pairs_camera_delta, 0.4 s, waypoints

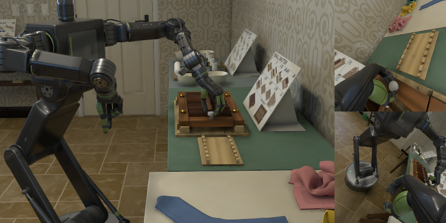R -194 48 1315, 2 95 30, -3 -30 95, 26, tips 15 26 124, 23 68 126, 7 67 125, -10 41 66, -21 39 60. L 180 -2 1684, 0 95 31, -82 -17 54, 28, tips 15 -25 124, 24 -68 126, 6 -68 125, -10 -43 56, -22 -42 51. Base. Camera 588, -2 -95 -30

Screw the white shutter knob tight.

R: position x=+0 y=+1 z=-1 rotation rx=+0.0 ry=+0.2 rz=+0.1 grip=-1 thumb thumb_x=+0 thumb_y=+0 thumb_z=+0 middle middle_x=+0 middle_y=-1 middle_z=+0 ring ring_x=+0 ring_y=+0 ring_z=-1 little little_x=+0 little_y=+0 little_z=+0 | L: position x=+1 y=-2 z=-3 rotation rx=-1.0 ry=-40.6 rz=-13.2 grip=+4 thumb thumb_x=+0 thumb_y=+2 thumb_z=+0 index index_x=+0 index_y=-2 index_z=+0 middle middle_x=+0 middle_y=-2 middle_z=+0 ring ring_x=+0 ring_y=+2 ring_z=+4 little little_x=+0 little_y=+1 little_z=+3 | base forward=+0 left=+0 turn_left=+0.0
